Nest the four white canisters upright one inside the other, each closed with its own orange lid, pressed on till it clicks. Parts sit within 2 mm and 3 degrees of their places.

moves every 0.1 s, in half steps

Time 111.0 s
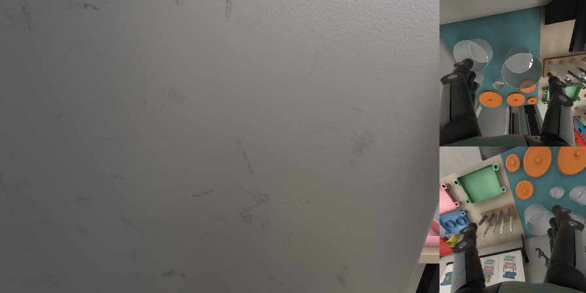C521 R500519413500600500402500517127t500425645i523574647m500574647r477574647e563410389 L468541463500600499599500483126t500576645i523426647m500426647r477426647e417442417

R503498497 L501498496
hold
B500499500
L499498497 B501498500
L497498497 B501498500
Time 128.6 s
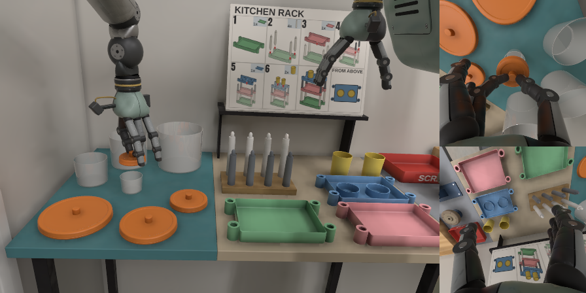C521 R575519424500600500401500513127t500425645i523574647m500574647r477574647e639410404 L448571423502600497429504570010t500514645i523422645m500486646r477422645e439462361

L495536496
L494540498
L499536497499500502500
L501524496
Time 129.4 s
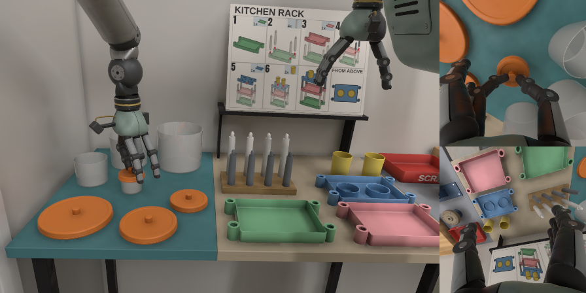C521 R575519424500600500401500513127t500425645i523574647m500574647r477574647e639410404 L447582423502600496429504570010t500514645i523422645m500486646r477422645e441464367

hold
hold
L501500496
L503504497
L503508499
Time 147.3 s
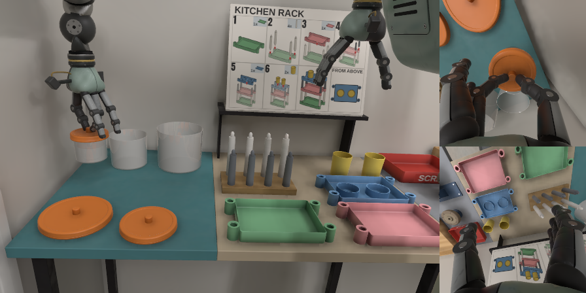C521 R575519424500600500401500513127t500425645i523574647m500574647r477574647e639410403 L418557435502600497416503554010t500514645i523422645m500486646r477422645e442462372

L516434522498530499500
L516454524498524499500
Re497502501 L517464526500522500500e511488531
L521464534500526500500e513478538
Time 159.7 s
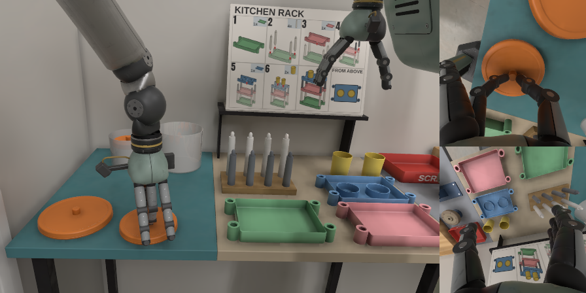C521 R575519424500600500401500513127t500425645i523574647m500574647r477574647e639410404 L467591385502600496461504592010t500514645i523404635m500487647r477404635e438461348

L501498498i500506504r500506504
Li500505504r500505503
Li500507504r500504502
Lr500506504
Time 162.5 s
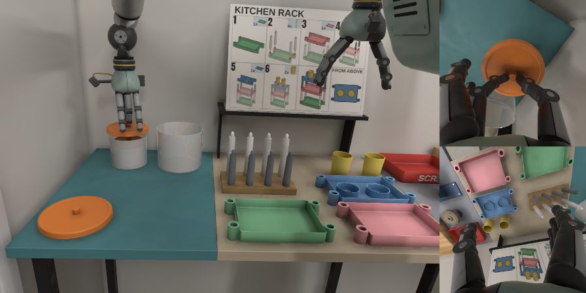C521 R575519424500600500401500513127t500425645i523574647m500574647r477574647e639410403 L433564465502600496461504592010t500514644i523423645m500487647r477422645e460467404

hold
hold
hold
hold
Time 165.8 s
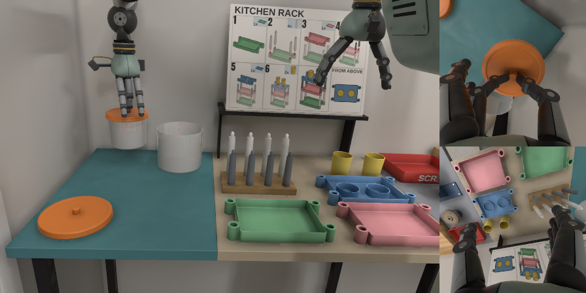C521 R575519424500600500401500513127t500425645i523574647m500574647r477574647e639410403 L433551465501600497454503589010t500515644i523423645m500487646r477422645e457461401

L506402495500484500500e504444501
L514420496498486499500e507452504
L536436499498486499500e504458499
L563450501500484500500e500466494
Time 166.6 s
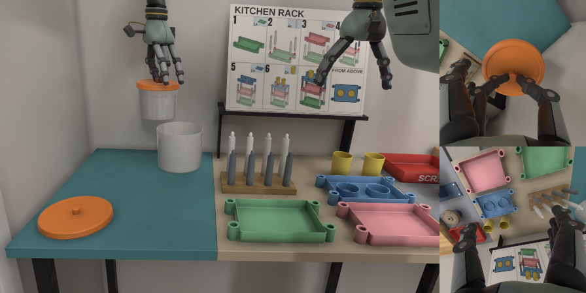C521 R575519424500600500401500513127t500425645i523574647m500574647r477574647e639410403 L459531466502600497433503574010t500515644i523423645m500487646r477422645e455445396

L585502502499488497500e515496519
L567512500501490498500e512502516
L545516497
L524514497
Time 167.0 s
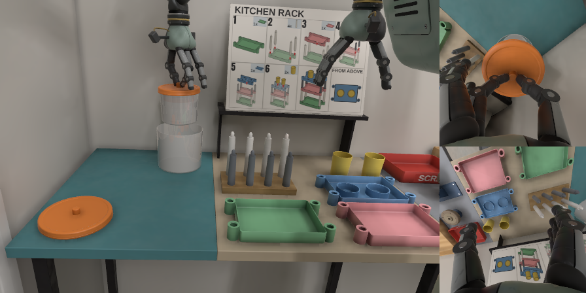C521 R575519425500600500401500513127t500425645i523574647m500574647r477574647e639410403 L472534467503600497429504570010t500515644i523423645m500487646r477422645e457444398

L509506497
L505500497500500500500
L505498497
hold
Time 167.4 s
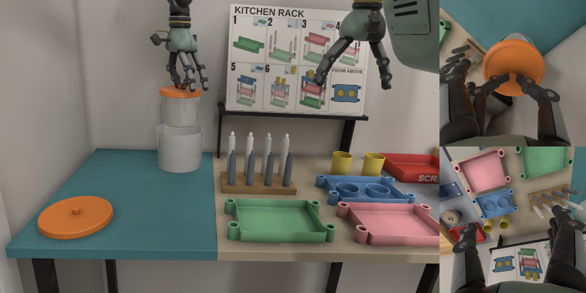C521 R575519424500600500401500513127t500425645i523574647m500574647r477574647e639410403 L472535467503600497429504570010t500515644i523423645m500487646r477422645e457445399

hold
L501496496
hold
hold
hold
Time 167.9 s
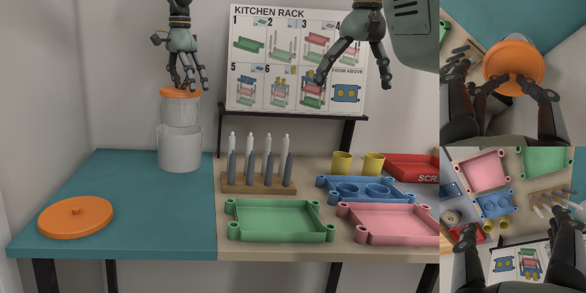C521 R575519424500600500401500513127t500425645i523574647m500574647r477574647e639410403 L472535467503600497429504570010t500515644i523423645m500487646r477422645e457445399

L503512499
L502532501499500502500
L499556502m500514494
L499572502499500502500
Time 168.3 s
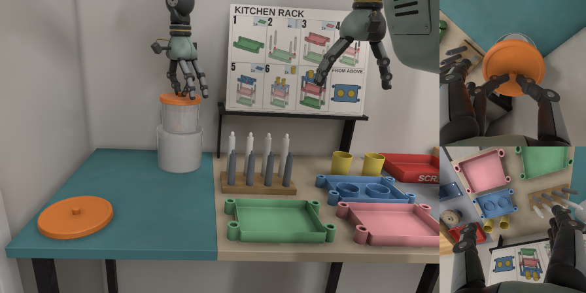C521 R575519424500600500401500513127t500425645i523574647m500574647r477574647e639410403 L472542467502600497429504570010t500515644i523423645m500487646r477422645e458448401

L500582500499500502500
L503582499
L503572497
L501556496
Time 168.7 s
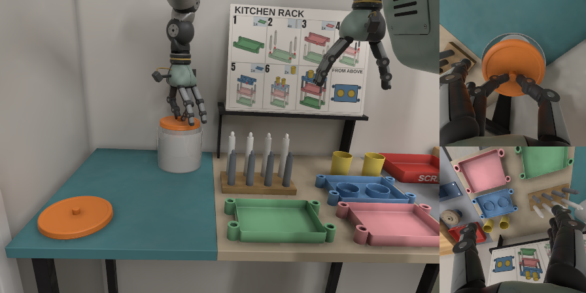C521 R575520425500600500401500513127t500425645i523574647m500574647r477574647e639410403 L472560468502600496429504570010t500515644i523423645m500487646r477422645e460455404

L503538497
L503522497
L501508496
hold
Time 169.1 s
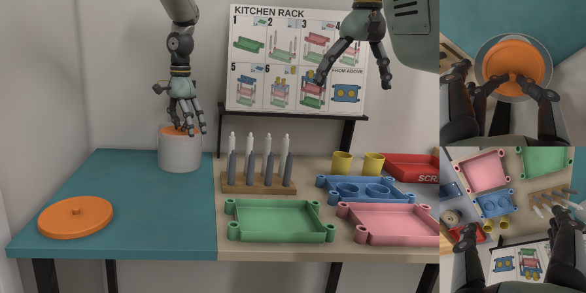C521 R575519424500600500401500513127t500425645i523574647m500574647r477574647e639410403 L472567468502600496429504570010t500515644i523423645m500487646r477422645e461458406

hold
hold
hold
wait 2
L501496498
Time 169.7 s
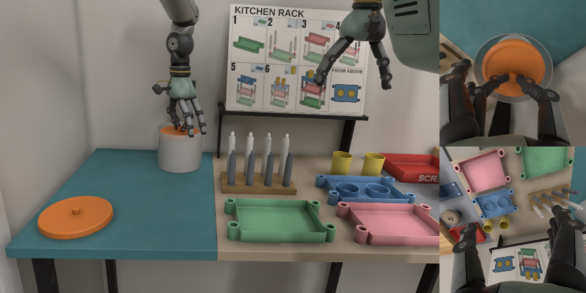C521 R575519425500600500401500513127t500425645i523574647m500574647r477574647e639410403 L472567468502600496429504570010t500515644i523423645m500487646r477422645e461458405

hold
hold
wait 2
L503500497
L503504497
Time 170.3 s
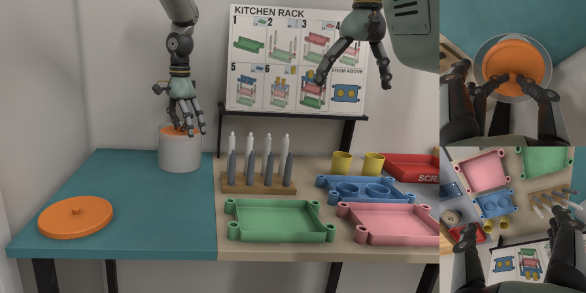C521 R575519424500600500401500513127t500425645i523574647m500574647r477574647e639410403 L472567468502600496429504570010t500515644i523423645m500487646r477422645e461458406

L503504497
L503502497
L503500497
L501500496
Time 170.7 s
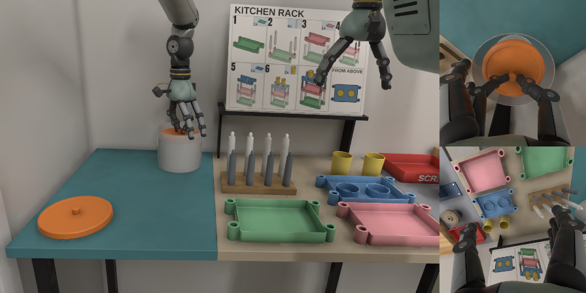C521 R575519425500600500401500513127t500425645i523574647m500574647r477574647e639410403 L472569468502600496429504570010t500515644i523423645m500487646r477422645e461459406

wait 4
L503498499t500493497m500511496
Lt500498499m500504499
Lt500501500m500499500
hold
Lt500501500
Lt500501500m500499500
Lt500504500i500498499m500497500r500498499
Lt500505500m500496499
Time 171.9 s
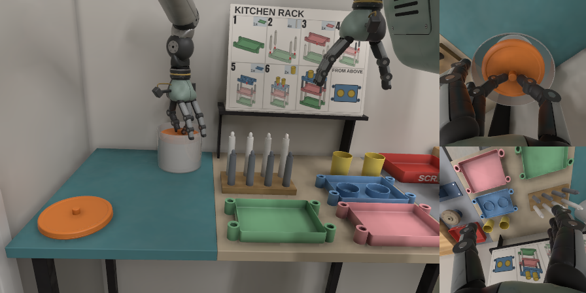C521 R575519424500600500401500513127t500425645i523574647m500574647r477574647e639410403 L472569468502600496429504570015t500516644i523422645m500484647r477422645e462459406

L501496496t500505500
Lt500505500m500498500
Lt500502500i500495498r500496498
Lt500500501i500486493r500487493
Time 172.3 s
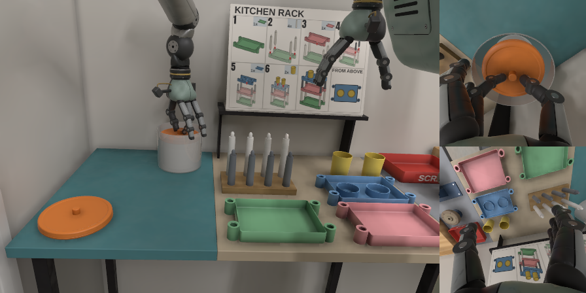C521 R575519424500600500401500513127t500425645i523574647m500574647r477574647e639410403 L472569468502600496429504570023t500521644i523420644m500481646r477420644e461459406

Li500484490r500485491
Li500485490r500487491
Li500490493r500490492
hold
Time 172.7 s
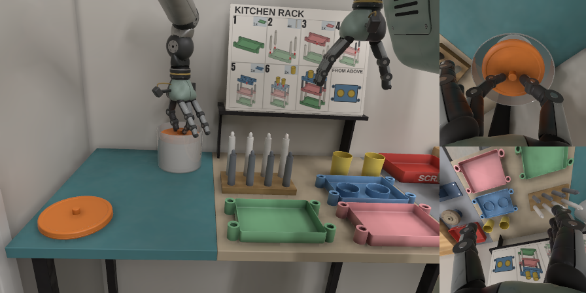C521 R575519424500600500401500513127t500425645i523574647m500574647r477574647e639410403 L472569468502600497429504570022t500521645i523402633m500481646r477404634e461459406

hold
L503478497
L502456494
L493442483i500499499r500498499
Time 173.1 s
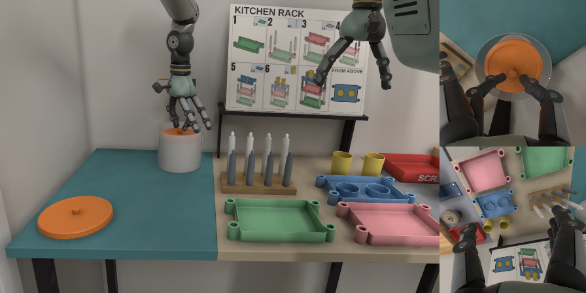C521 R575520425500600500401500513127t500425645i523574647m500574647r477574647e639410403 L472564467502600497429503570022t500521645i523400631m500481646r477400631e460457405

L482444465i500498498r500498498
L467464439
L454488419i500497497
L449508409r500496496
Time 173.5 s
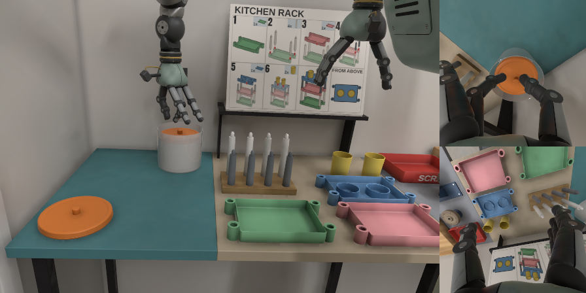C521 R575519424500600500401500513127t500425645i523574647m500574647r477574647e639410403 L465557456502600497429503570022t500521645i523400632m500481646r477402633e451455392

L449518409r500496496
L451524409i500496496r500496496
L451526409r500496496
L451528409500498500500i500497497r500496496
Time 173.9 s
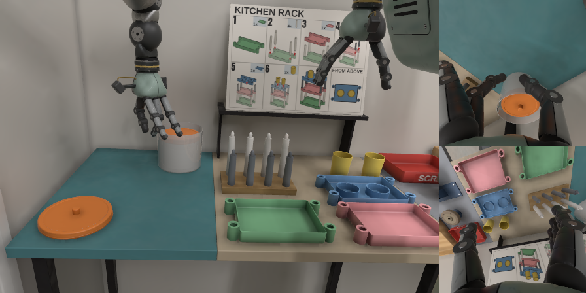C521 R575519424500600500401500513127t500425645i523574647m500574647r477574647e639410403 L454562437502600497429504570022t500521645i523400631m500481646r477402633e442460373

L450530411r500496496
L450532411
L452532412i500497498
L452532414
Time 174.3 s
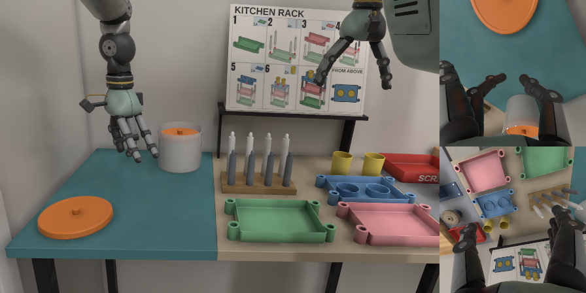C521 R575519424500600500401500513127t500425645i523574647m500574647r477574647e639410403 L443569418502600497428504570022t500521645i523400632m500481646r477402633e438463355

L450534411i500497497r500496496
L452536414
L455536415i500499499
L459534424501500498500
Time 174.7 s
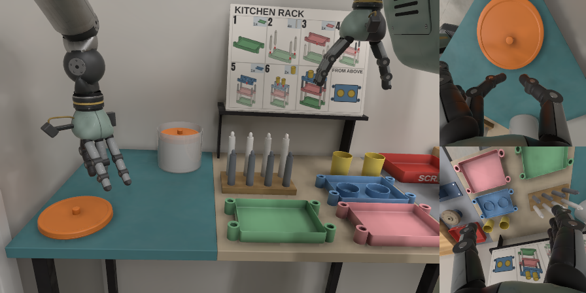C521 R575519424500600500401500513127t500425645i523574647m500574647r477574647e639410404 L432578399502600497428504570022t500521645i523397629m500481646r477402633e438464341

L467528437r500496496e504502468
L476522455e503506478
L487514475
L494506486
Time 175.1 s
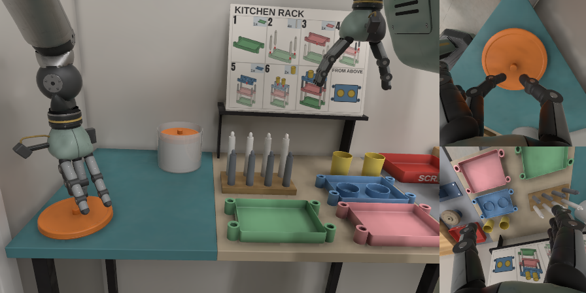C521 R575520424500600500401500513127t500425645i523574647m500574647r477574647e639410404 L427583389503600497428505570022t500521645i523397629m500481646r477403634e439465335

L499498496
Lr500496496
hold
L503498497
hold
Lr500496497
L501498498
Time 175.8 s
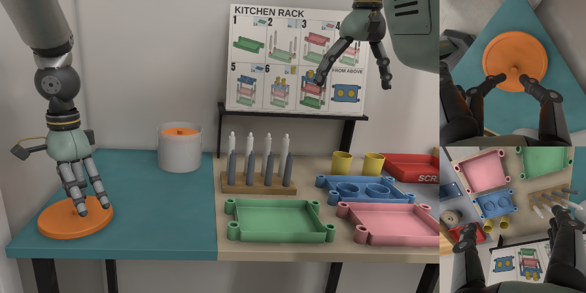C521 R575519424500600500401500513127t500425645i523574647m500574647r477574647e639410404 L426583389503600497428504570022t500521645i523397629m500481646r477403634e439465335

L501500498t500502500m500498500
L503510499t500503500m500497500r500496496
L502522501
L501526498499502502500r500496497
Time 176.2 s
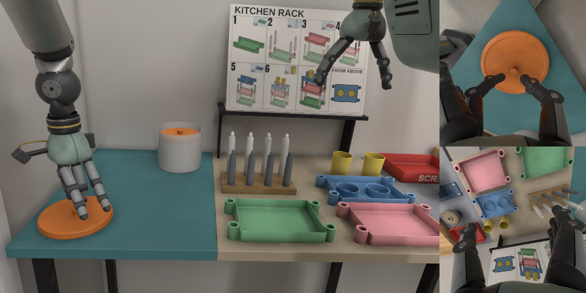C521 R575519424500600500401500513127t500425645i523574647m500574647r477574647e639410404 L426586389503600497428505570026t500523645i523397629m500479646r477401632e439465337

L503524499r500498498
L503518499502500501500r500496497e497496524
L501512498e497494522
Lr500499499
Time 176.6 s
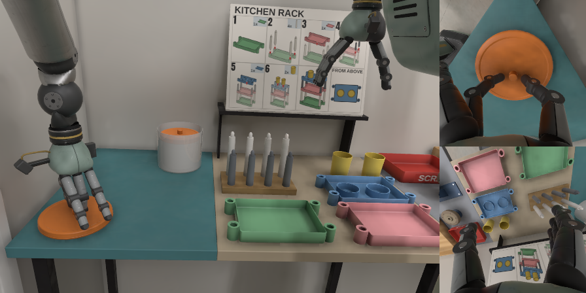C521 R575520424500600500401500513127t500425645i523574647m500574647r477574647e639410403 L426591389503600497429504570028t500523645i523397629m500478646r477397629e438464341

L503498499
Lr500499499
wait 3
L503500499
hold
hold
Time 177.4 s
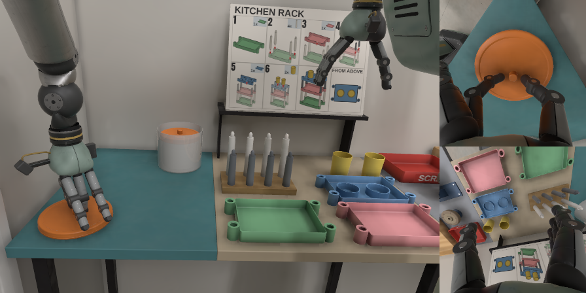C521 R575519424500600500401500513127t500425645i523574647m500574647r477574647e639410403 L426591389502600497429503570027t500523645i523397629m500478646r477399631e438464341

Lt500498500m500502500
Lt500495500m500505500
hold
Lt500495500m500505500
Lt500495500m500505500
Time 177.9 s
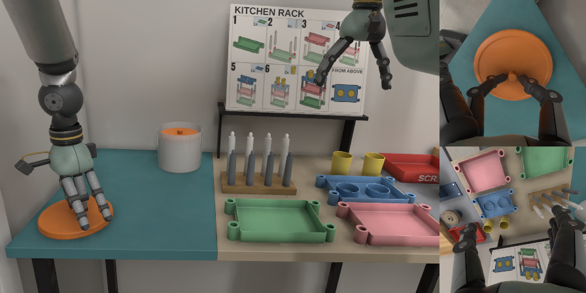C521 R575519424500600500401500513127t500425645i523574647m500574647r477574647e639410403 L426591389502600498429503570019t500519645i523397629m500483647r477399631e438464341

Lt500495500m500505500
Lt500495500m500505500
Lt500495500m500500499
Lt500499500m500503499
Lt500495498i500503502m500509497r500500499
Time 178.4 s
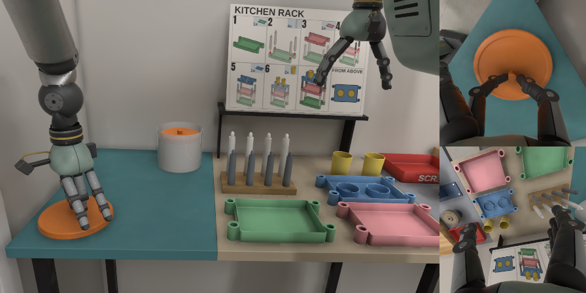C521 R575519424500600500401500513127t500425645i523574647m500574647r477574647e639410403 L426591389502600498429503570013t500515645i523397629m500485647r477399631e438464341

Lt500493496i500506505m500515494r500503503
Lt500491496i500506505m500516493r500506505
Li500506505r500507505
Li500506505m500515494r500507505
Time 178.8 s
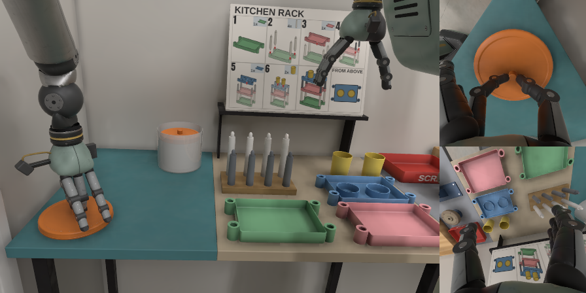C521 R575519424500600500401500513127t500425645i523574647m500574647r477574647e639410403 L427591389503600497429504570010t500515644i523404634m500487646r477405636e438464341

Li500507505r500506504
Li500507504r500507504
Li500507504r500506504
L501496498i500507504r500506504
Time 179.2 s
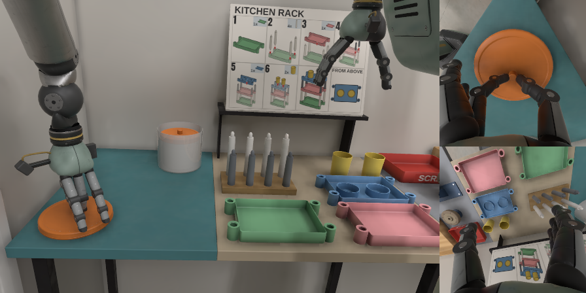C521 R575519424500600500401500513127t500425645i523574647m500574647r477574647e639410403 L427591389503600497429504570010t500515644i523412640m500487646r477413641e438464341

L503478499i500507504r500505503
L504456501t500492497i500507504m500512495r500502501e501482484
L512432514t500495498i500506503m500508497
L522418530t500496499i500501500m500506498
